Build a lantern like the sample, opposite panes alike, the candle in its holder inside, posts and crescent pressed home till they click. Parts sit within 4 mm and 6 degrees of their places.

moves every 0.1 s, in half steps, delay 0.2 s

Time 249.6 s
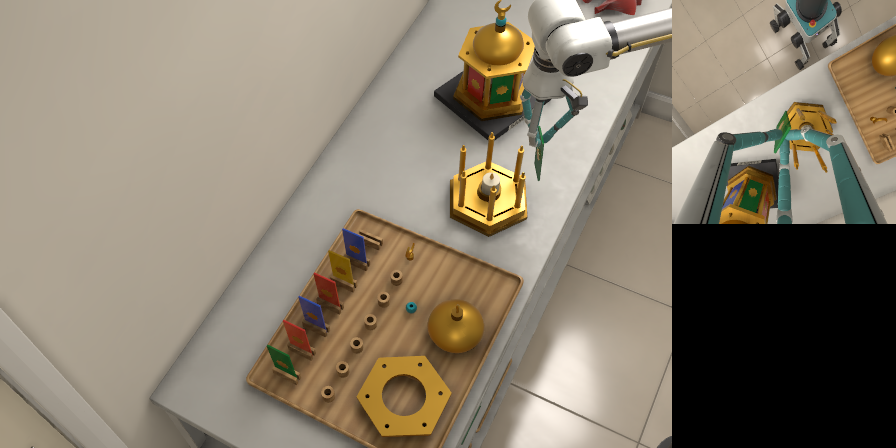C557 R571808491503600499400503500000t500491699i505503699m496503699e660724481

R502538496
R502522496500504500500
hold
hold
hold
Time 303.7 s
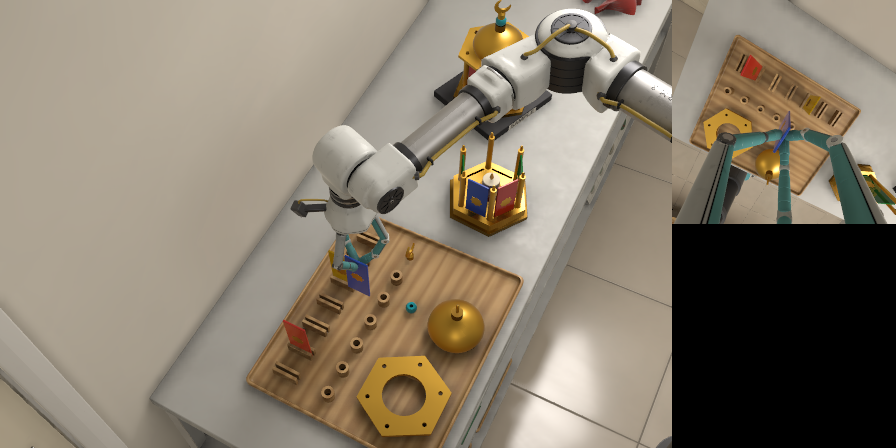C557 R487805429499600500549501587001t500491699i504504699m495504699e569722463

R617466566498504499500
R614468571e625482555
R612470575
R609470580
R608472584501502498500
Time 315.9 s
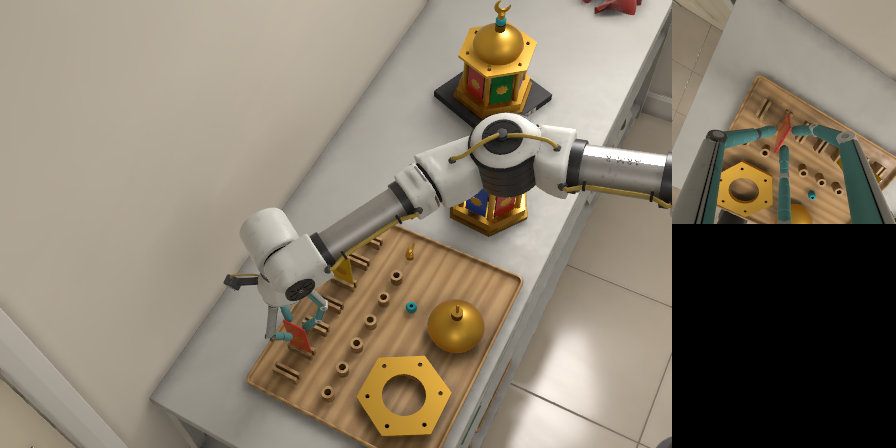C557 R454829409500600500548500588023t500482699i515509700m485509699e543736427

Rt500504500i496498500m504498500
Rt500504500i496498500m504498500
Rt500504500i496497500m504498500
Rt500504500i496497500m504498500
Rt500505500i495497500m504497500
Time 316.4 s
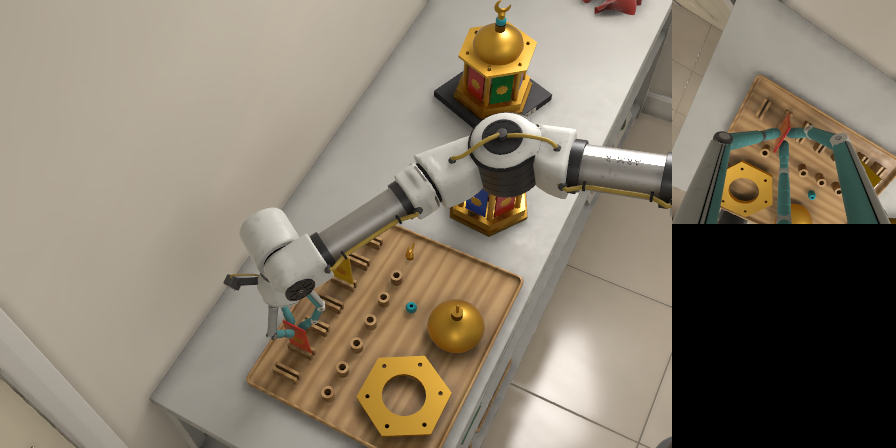C557 R454829409500600500548500588010t500488699i509506700m490506699e543736427

Rt500499500i495497500m504497500
Rt500503498i496497497m504497498
Rt500509496i492494495m508495495
Rt500514495i488492493m513492493
Rt500512496i488492495
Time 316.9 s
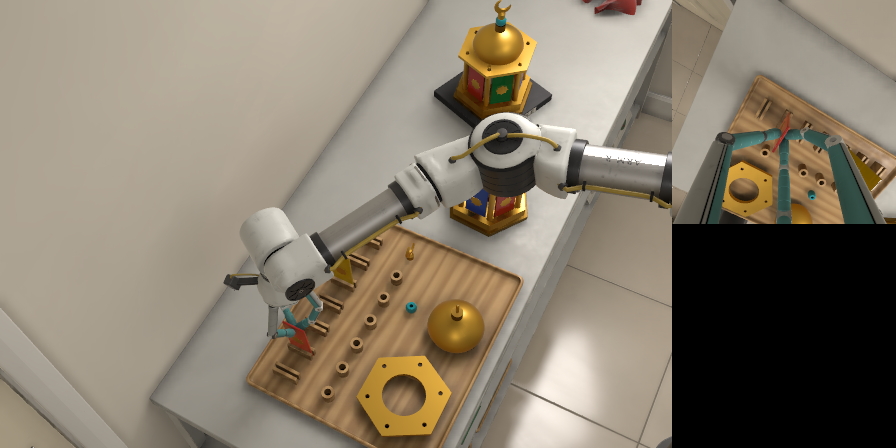C557 R454829409500600500548500588003t500489700i505503700m494503700e543736427

Ri489492495m511492495
R502494496
R501488498
R501476498
R503462499
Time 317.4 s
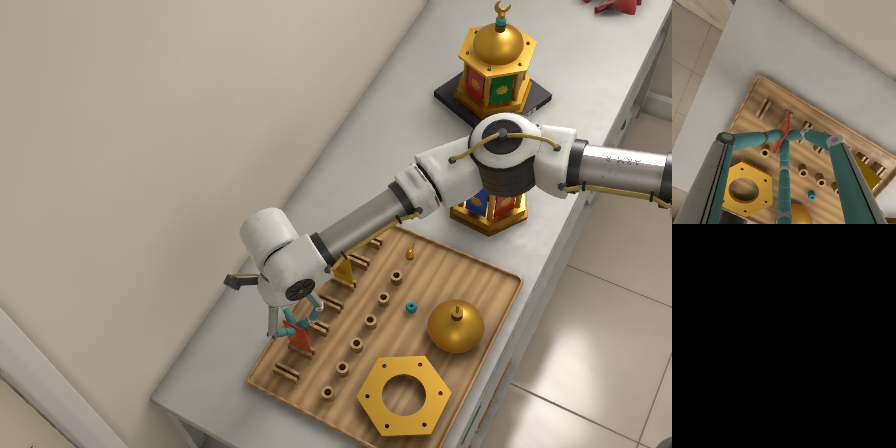C557 R454828409500600500548500588001t500491699i504503699m495503699e543736427

R502446501500498500500
R500442522500496500500
R499448555500492500500
R500462592500488500500i489491495m510491495e507482522
R505476617501484498500e513488522
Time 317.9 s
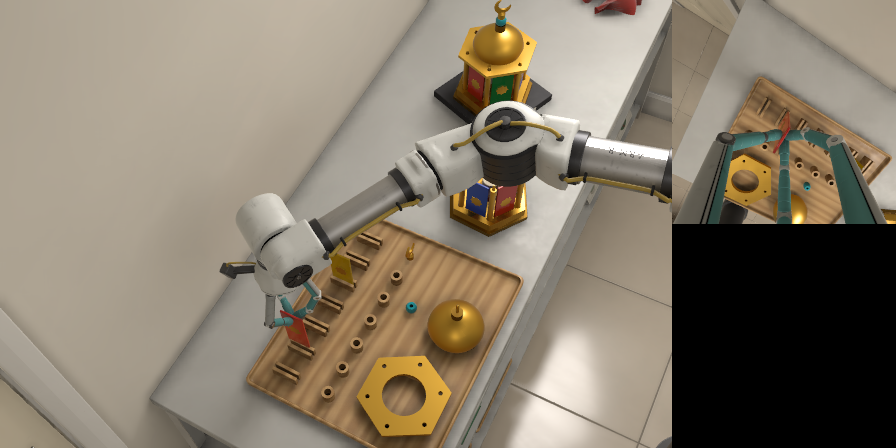C557 R454820411499600500546500589001t500491699i504503699m495503699e544732429

R512484630500480500500e516494531
R522490633500478500500e523500539
R533494634500476500500e528502546
R541496631500474500500e533502550
R548496630500472500500e534504553
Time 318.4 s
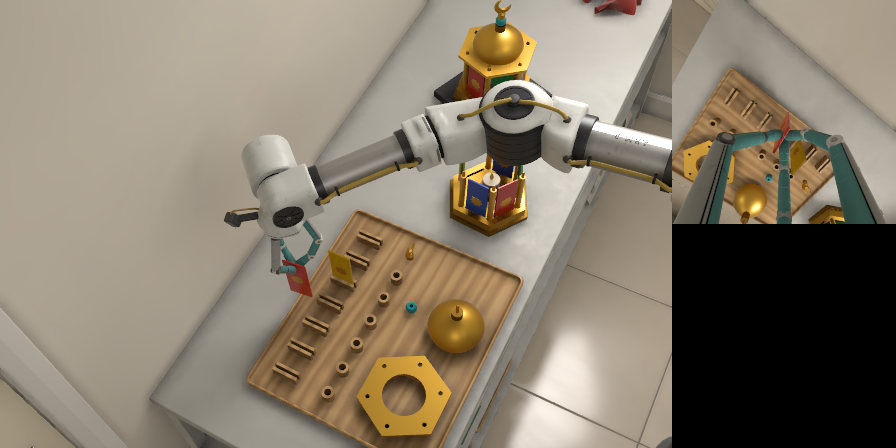C557 R456816439500600500533500594001t500491699i504503699m495503699e548730439

R557498626500472500500e538502558
R565500623500472500500e545502561
R572500618500472500500e555500564
R580502612500472500500i490491495m510490495
R584502608500470500500
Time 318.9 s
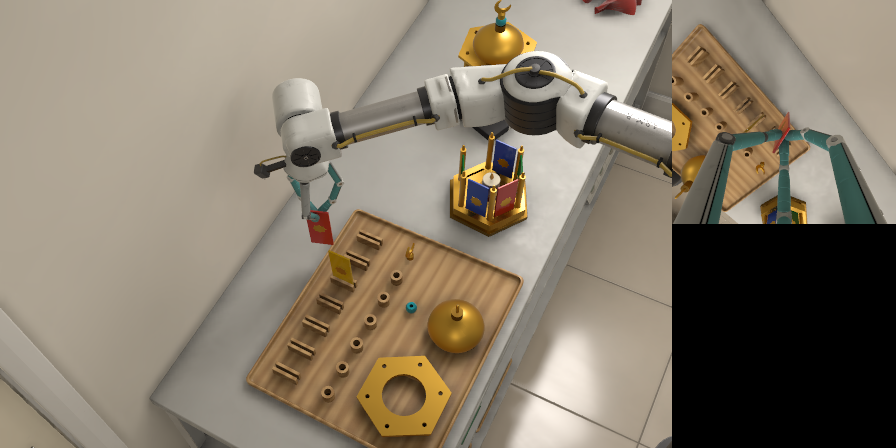C557 R466816464500600499515501599001t500491699i504503699m495503699e556729450

R591502603500470500500
R597502596500470500500
R604502591498472499500e584496561
R609502585498472499500
R612502580498472499500
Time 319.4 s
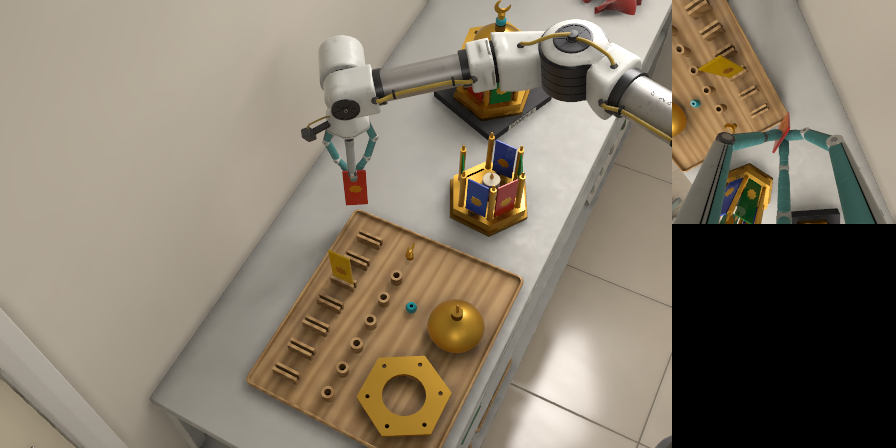C557 R484818487500600499493501600001t500491699i504503699m495503699e572730465

R618502573498472499500
R622502564500474500500
R627502558500474500500
R630502548500476500500e613490538
R633502543498478499500
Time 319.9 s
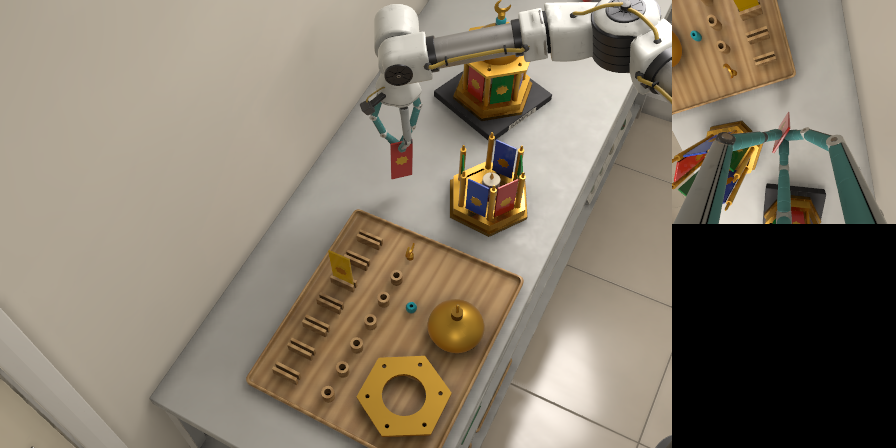C557 R511819505500600498472502596001t500491699i504503699m495503699e599729480

R625502532498480499500
R611502520499484497500i491491495
R589500510499488497500
R563498503500492500500
R541498499
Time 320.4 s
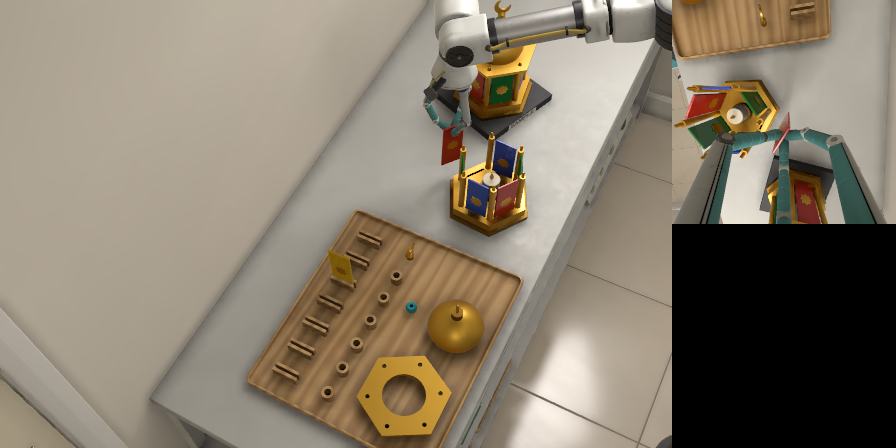C557 R534820513501600498459502591001t500491699i504503699m495503699e618727485

R524498497500498500500
R513496497
R506496496
hold
hold
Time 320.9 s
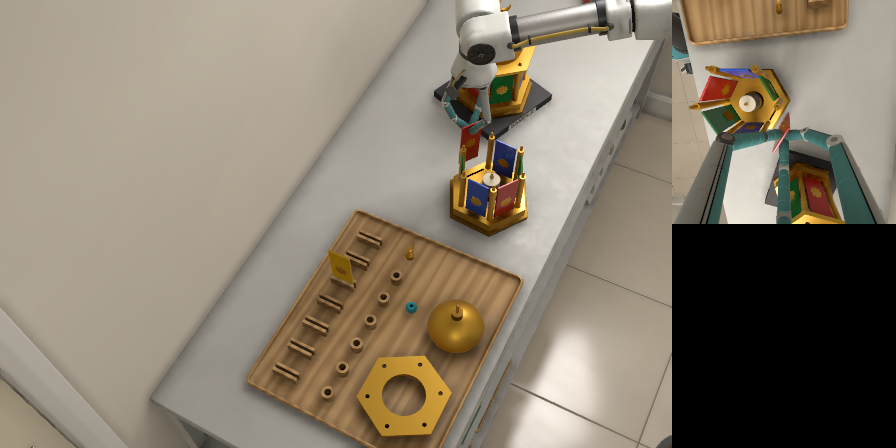C557 R542820513501600498457503590001t500491699i504503699m495503699e627727485

Ri492491496m509490495
hold
hold
hold
hold
R500496496
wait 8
R504498488500498500500
R507498481498498499500
R511500474497498501500
R512502472496498500500
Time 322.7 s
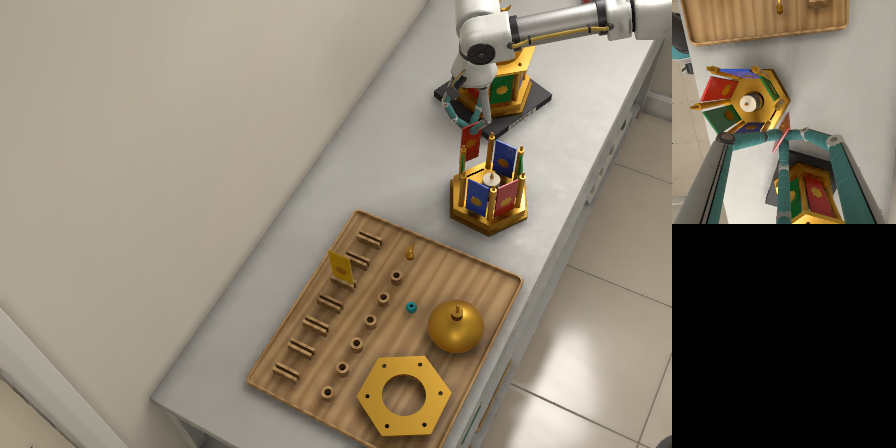C557 R542820512501600498456503590001t500491699i505503699m495503698e627727485

R511504474
R509504478i493492496m509489495
R506504483
R505504489
R504504493
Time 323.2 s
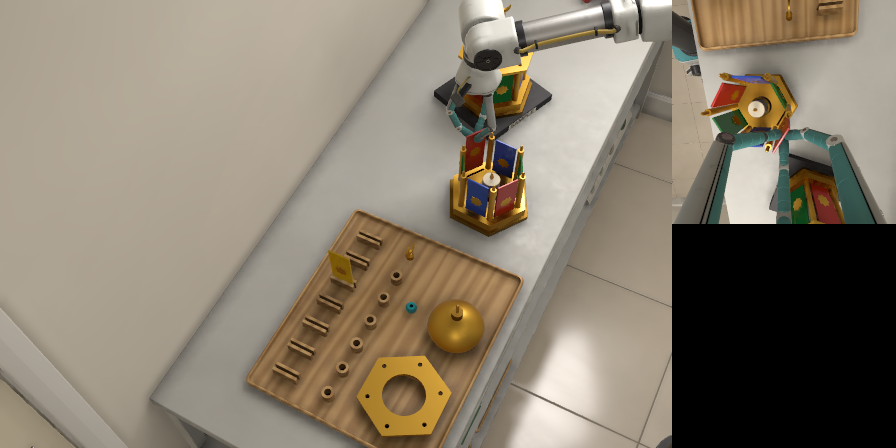C557 R544821508501600495455505589001t500491699i505503699m495503698e629727485

R502504496
R502504496
R502504496
R502504496
R500504496
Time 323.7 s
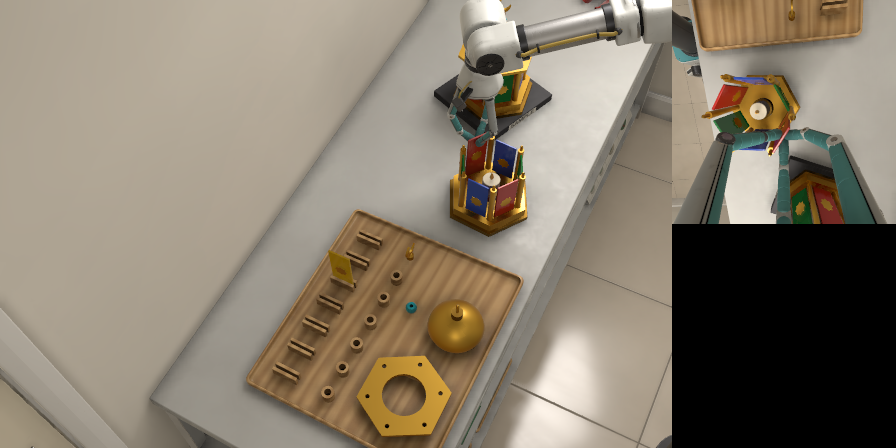C557 R544823507501600495455505589001t500491699i505503699m495502698e630727485

hold
hold
hold
R501504498
R501512498
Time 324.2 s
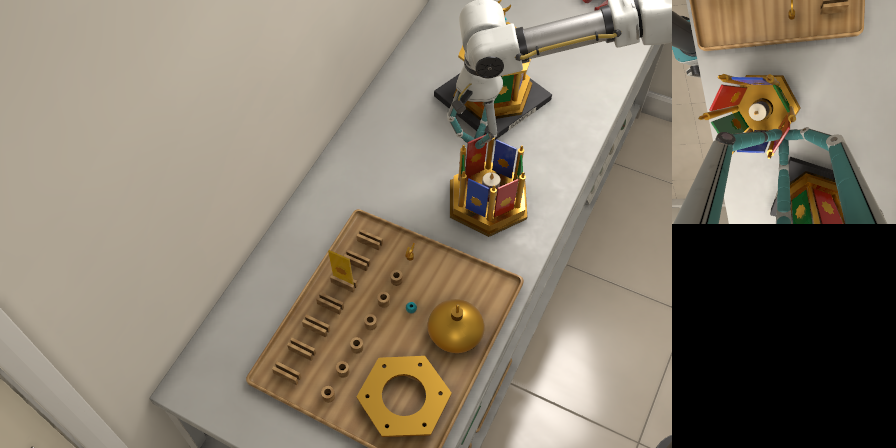C557 R544824507501600495455505589001t500491699i505503699m495502698e629728485

R501516498
R502514496
R502510496t499512495i494491496m508490495
R502508496
hold
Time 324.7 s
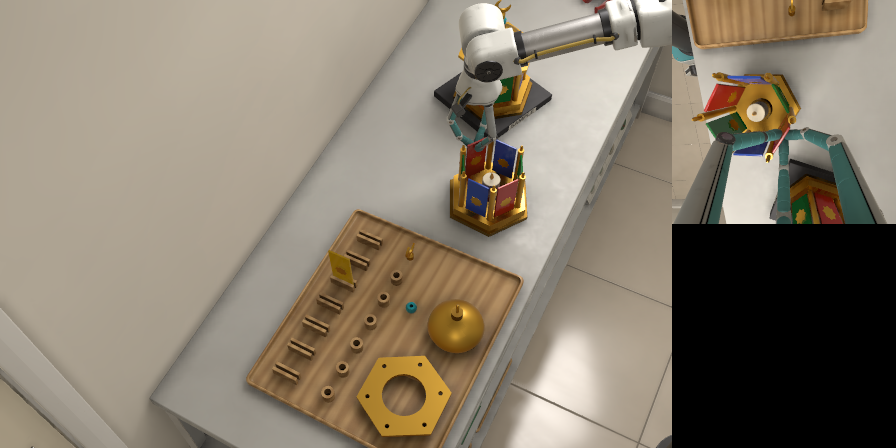C557 R544827507501600495455505589001t500491699i505503699m495502698e629729485

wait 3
R502498496t500506498i497496498m504495498
Rt500501500i500500501m500500501
Rt500499500i501500500m499500500
Rt500499500i501500500m498500500
Rt500498499i502501499m498501499
Rt500498500i503501500m497501500
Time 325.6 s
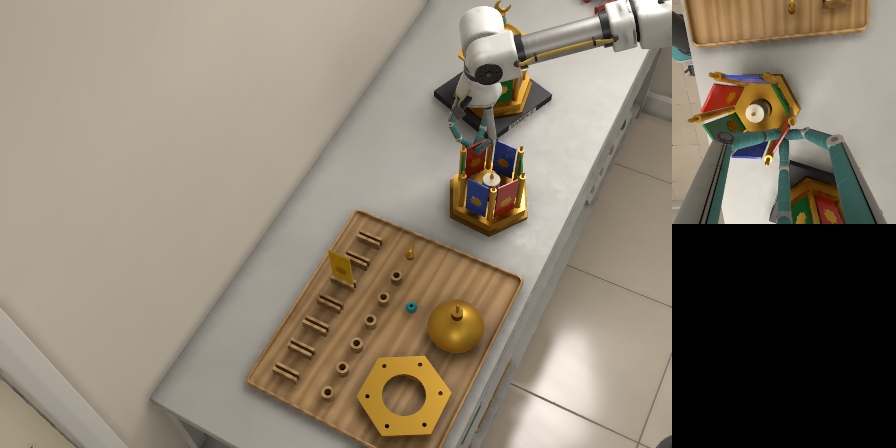C557 R544828507501600495455505589004t500489699i506504700m494503699e629729485

Rt500491500i511506500m490505500
R502494496t500486501i514508501m486508501
R502482496t500483501i516510501m484510501
R501468498t500483500i515509500m484510500
R499448497t500483500i515509500m485509500
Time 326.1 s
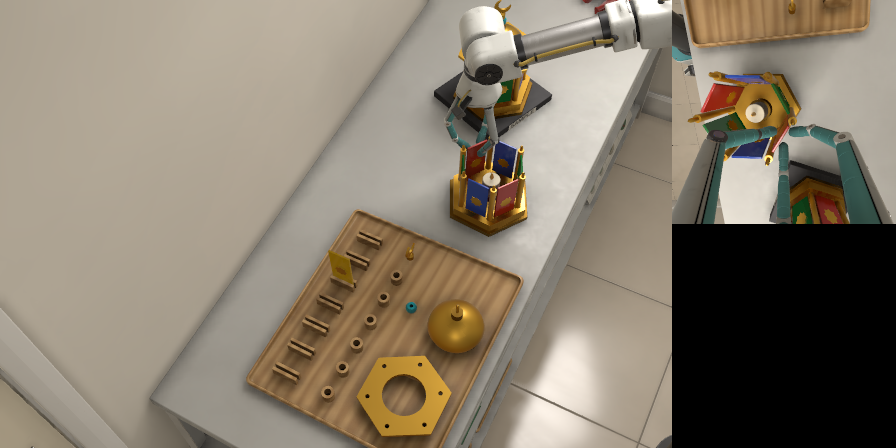C557 R544828507501600495455505589026t500478699i516509699m484508699e629729485

R500432496t500483500i515509500m485509500
R500412496500502500500t500483500i515509500m485509500e508472502
R502396496500504500500t500484500i515509500m485509500
R502380496500506500500t500484500i515508500m485509500
R502372492501506498500t500484500i515508500m485508500
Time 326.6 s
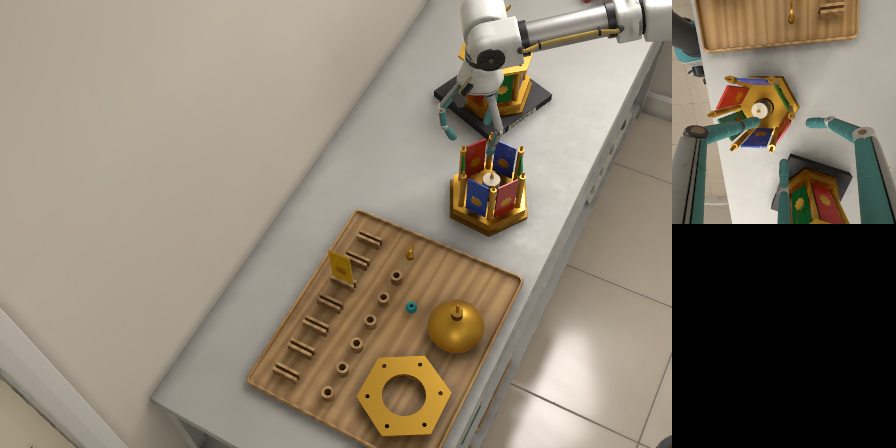C557 R544818507501600495455505589084t500449700i541524700m459524700e631726485

R494372477501508498500t500484500i515508500m485508500
R486382452501508498500t500484500i515509500m485508500
R473406421500508500500t500484500i515509500m486509500
R465430397500508500500t500488500i511507500m489507500e480480499
R461454379501508498500t500496500e471482499
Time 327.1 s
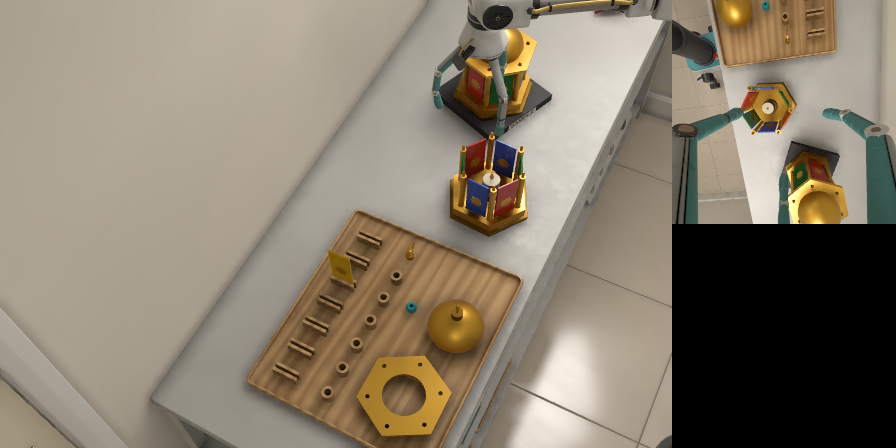C557 R543793504501600496460504592141t500421700i566538700m434538700e632720485

R457470373501508498500e465482498
R457484368500508500500t500501500
R457490368500508500500
R457496368500510500500
R457498368500510500500
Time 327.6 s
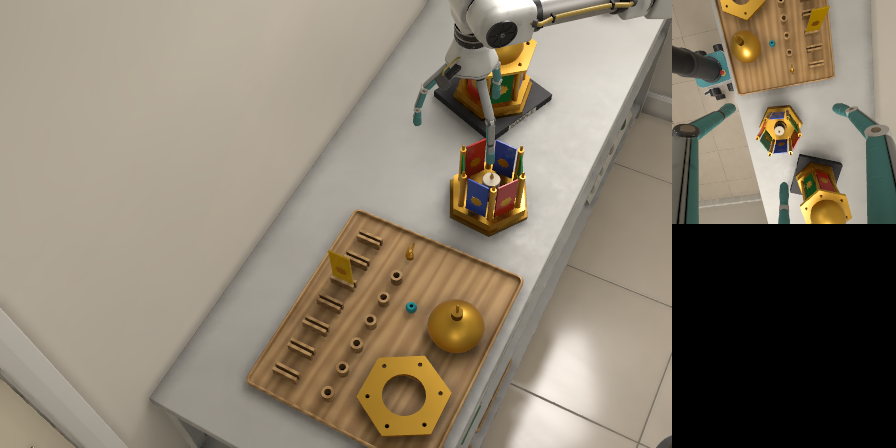C557 R534783478501600497466503594165t500411700i577545700m423545700e624716485

R457502368500510500500
R457504368500510500500e432490488
R457508368500510500500
R457508368502510501500
R457512368502510501500
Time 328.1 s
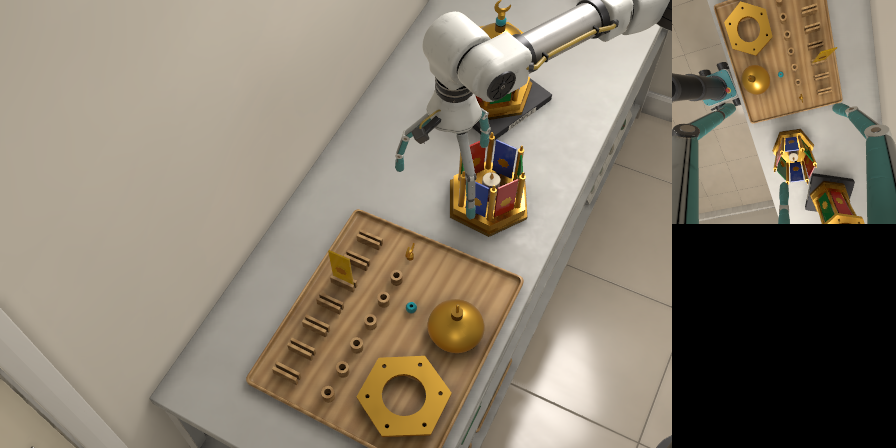C557 R525783451501600498473503596165t500411700i577545700m423545700e608714482

R459512369502510501500
R458516371499510502500
R458518371499510502500e409498458
R458522371500510500500
R458526371500510500500
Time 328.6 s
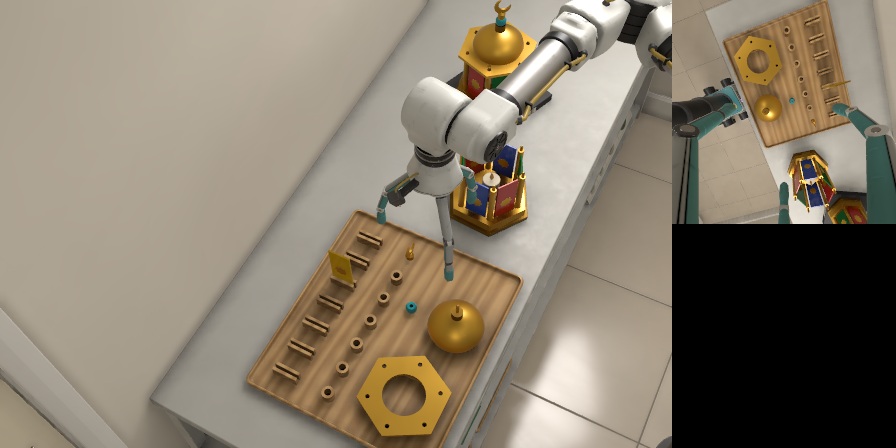C557 R516786426501600499480501598165t500411700i577545700m423545700e592714477

R457534373500508500500
R460542376501508503500
R462556384501508503500
R467572393501510503500e428534439
R476592420500508500500
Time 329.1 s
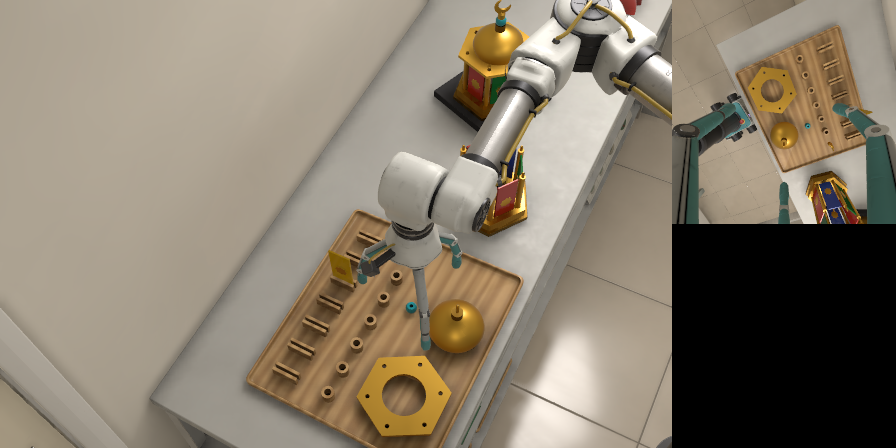C557 R507792400501600499486501599165t500411700i577545700m423545700e571715465

R484610447500508500500
R494624472500508500500
R499632488501508503500
R503634495501506503500e497576487
R502632496501506503500e500572487
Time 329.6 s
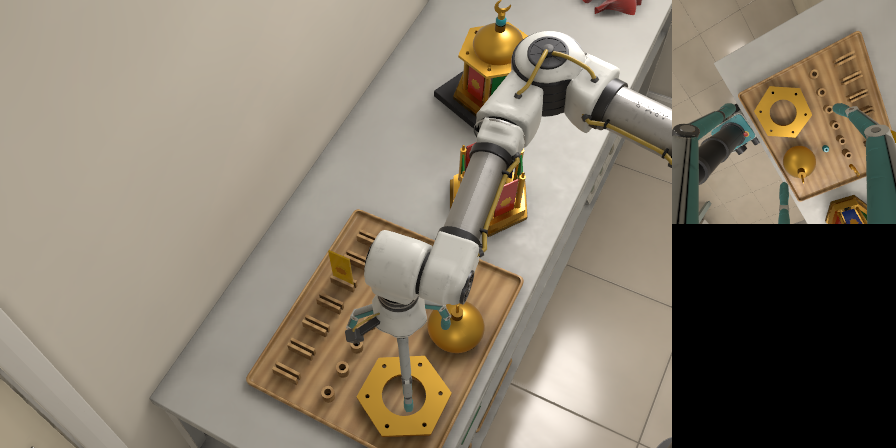C557 R502812384501600500493500600165t500411700i577545700m423545700e559726454

R502616496
R502596496500504500500
R501560498
hold
R501508498
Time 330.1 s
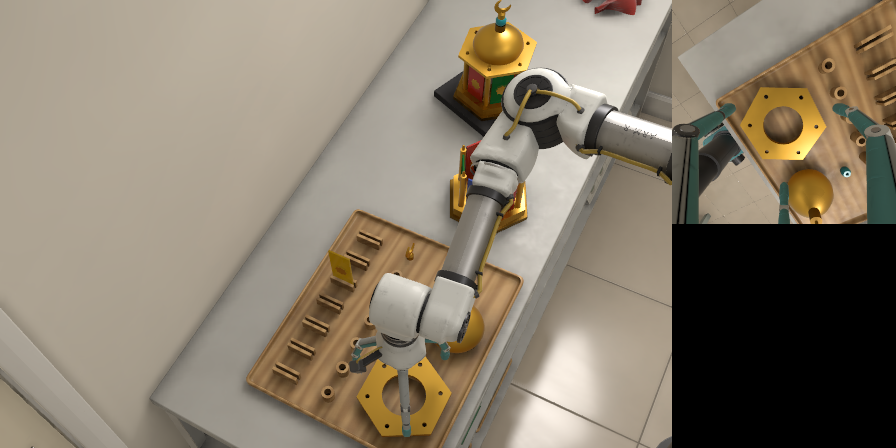C557 R502840384501600500497500600165t500411700i577545700m423545700e559742450

hold
hold
hold
R502508496
R502518496
R502520496502502501500
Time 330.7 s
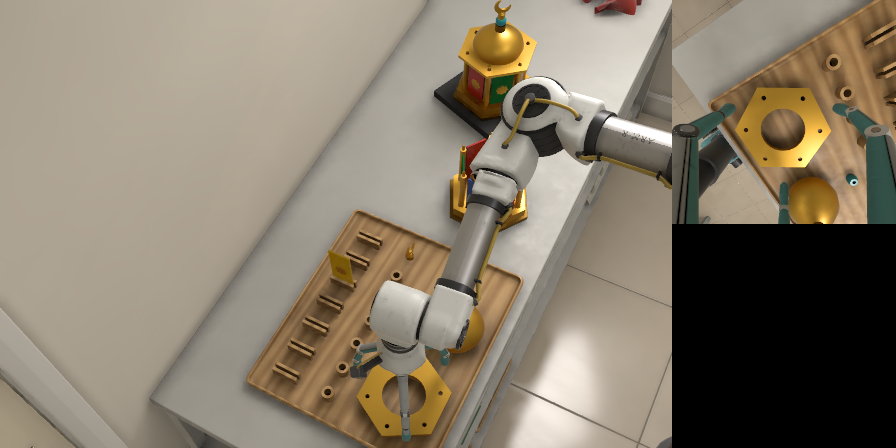C557 R502843384501600500497500600165t500411700i577545700m423545700e559743450

R501514498
hold
R501502498
hold
hold
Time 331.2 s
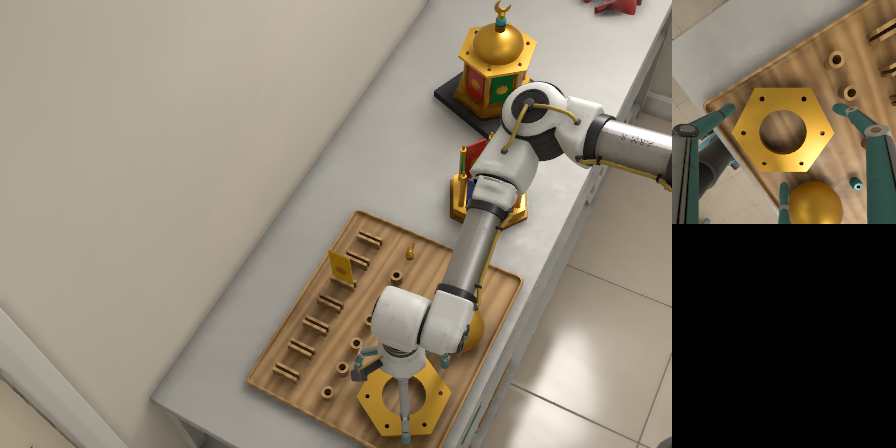C557 R502846384500600500498500600165t500411700i577545700m423545700e559745449

hold
R502506496
R502512496
R505518496499500502500
R502520496
R504516497
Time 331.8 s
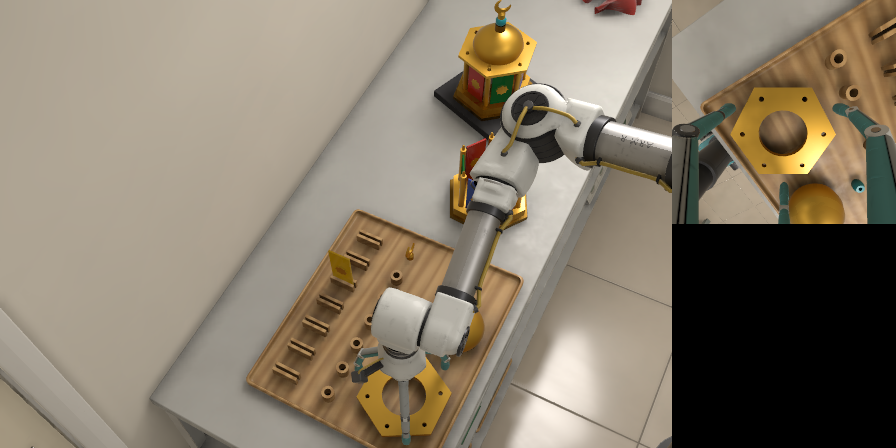C557 R502848384500600500498500600165t500411700i577545700m423545700e559746449

R501512498
R502506496498500499500
hold
hold
hold
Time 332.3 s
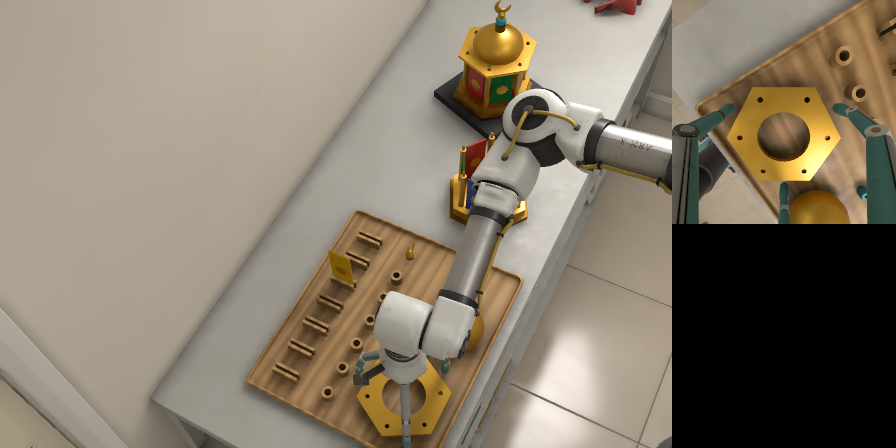C557 R502851383500600499498501600165t500411700i577545700m423545700e559748449

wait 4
R501498498t500504500i497498500m504498500
hold
Rt500504500m503498500
Rt500504500i498498500m503498500
Rt500504500i498498500m503498500
Rt500504499i498499499m503498499
Rt500504499i498499499m503498499
Rt500499500i497499500m504498500
